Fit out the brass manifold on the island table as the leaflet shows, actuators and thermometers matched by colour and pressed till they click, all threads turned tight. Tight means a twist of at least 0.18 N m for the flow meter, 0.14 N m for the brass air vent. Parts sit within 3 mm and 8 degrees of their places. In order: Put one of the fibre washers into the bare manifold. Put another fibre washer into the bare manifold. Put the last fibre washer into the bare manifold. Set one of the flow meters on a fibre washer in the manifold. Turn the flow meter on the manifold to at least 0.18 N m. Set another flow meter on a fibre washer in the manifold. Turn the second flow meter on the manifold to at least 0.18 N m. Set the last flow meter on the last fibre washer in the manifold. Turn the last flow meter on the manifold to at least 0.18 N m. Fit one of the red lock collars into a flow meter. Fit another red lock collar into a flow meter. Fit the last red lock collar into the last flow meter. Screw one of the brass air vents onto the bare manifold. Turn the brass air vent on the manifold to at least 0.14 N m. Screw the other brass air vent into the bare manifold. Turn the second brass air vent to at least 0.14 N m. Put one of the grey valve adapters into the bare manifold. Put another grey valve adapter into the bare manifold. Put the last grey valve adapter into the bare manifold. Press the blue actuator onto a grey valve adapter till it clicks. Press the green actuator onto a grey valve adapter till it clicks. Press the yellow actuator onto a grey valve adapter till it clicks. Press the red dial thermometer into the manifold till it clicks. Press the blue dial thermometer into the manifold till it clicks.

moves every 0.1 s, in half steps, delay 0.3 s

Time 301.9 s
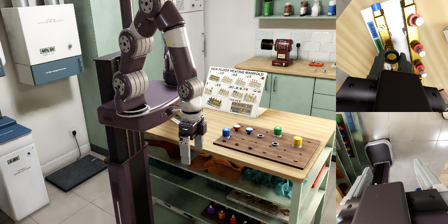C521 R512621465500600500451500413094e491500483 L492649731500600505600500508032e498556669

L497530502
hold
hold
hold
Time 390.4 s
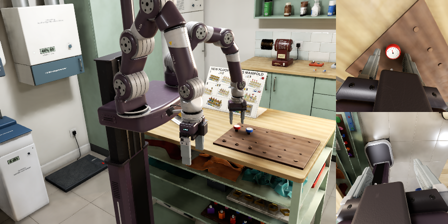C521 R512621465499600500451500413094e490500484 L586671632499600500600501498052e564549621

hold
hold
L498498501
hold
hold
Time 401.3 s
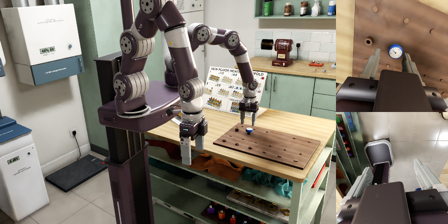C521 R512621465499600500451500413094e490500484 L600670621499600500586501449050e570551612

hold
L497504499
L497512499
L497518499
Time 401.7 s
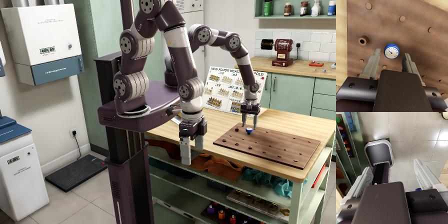C521 R512621465499600500451500413094e490500484 L601671620500600500586500449050e570552611

L497520499502502499500
L497518499
L497514499
L498510501
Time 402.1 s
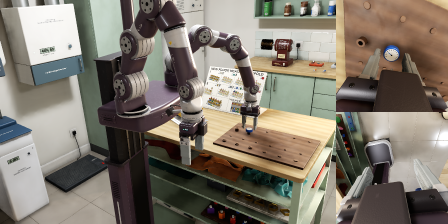C521 R512621465499600500451500413094e490500484 L601675620500600500586500448050e571555612

L498504501
L497502499
hold
L497498499500500500460
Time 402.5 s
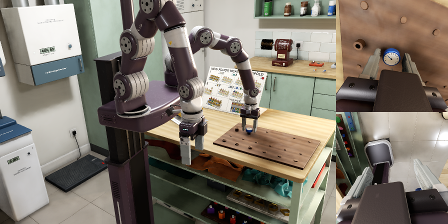C521 R512621465499600500451500413094e490500484 L601678620500600501585500448050e572558612

L500496500500500500460
L500496500500500500460
L497498499499500498490
L497498499499500498490
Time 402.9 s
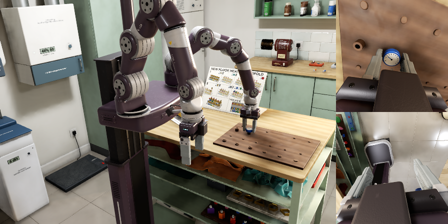C521 R512621465499600500451500413094e490500484 L601678620500600500585501448037e572558612

L497498499500500500490
hold
hold
hold
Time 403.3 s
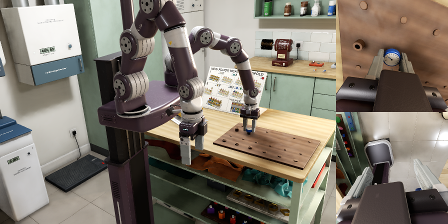C521 R512621465499600500451500413094e490500484 L601678620500600500585500448036e572558612

hold
L497476499
L495454503
L477438516500502500500
L453432531500504500500
L435440547500506500500
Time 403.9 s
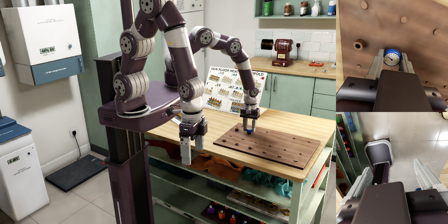C521 R512621465499600500451500413094e490500484 L601673621500600500585500448036e571553612

L424452556499508503500
L419462560499508503500
L420466561501510502500
L419468562502510503500
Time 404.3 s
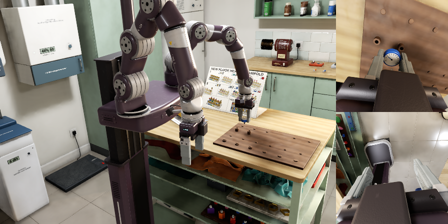C521 R512621465499600501451500413094e490500484 L589661630501600500583499444036e562540618

L416468562502510503500
L416470562501510502500
L416470562501512502500
L414470563501512502500
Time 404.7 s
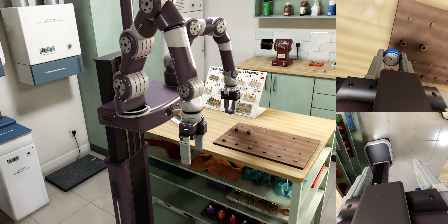C521 R512621465499600501451500413094e490500483 L572654643501600500579499438036e550532627

L414472563502510503500
L417474563502510503500
L416476562501512502500e442486524
L414478563501512502500e442492524
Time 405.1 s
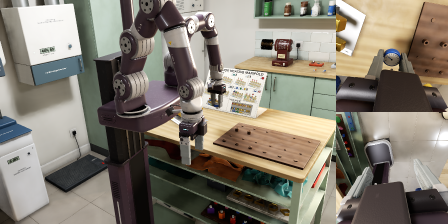C521 R512621465499600501451500413094e490500483 L555648656501600500573499432036e537527634

L412484564502510503500e446496527
L414490565502510503500e450502529
L414496565501510502500e449510532
Re500500500 L414508563501510502500e450522533
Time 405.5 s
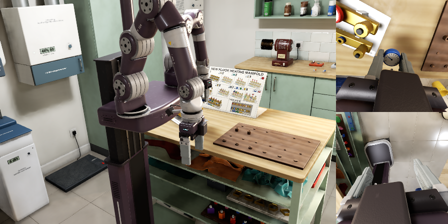C521 R512621465499600501451500413094e490501484 L537644669501600500567499426036e525524640

L418520561502510503500
L428542552502508503500
L442560543501506502500
L465562527501504502500
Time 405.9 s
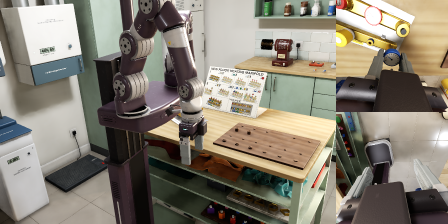C521 R512621465500600501451500413094e490501484 L522645681501600499562499422036e514529647

L486548511
L496526500503502501500
hold
L500500496
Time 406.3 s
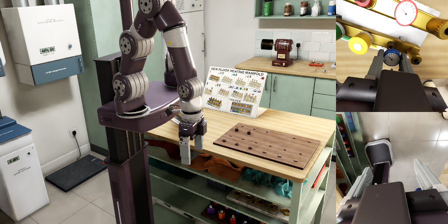C521 R511621465500600500451500413094e490501484 L512657689500600499559499419036e510540655

hold
hold
L500498500
hold
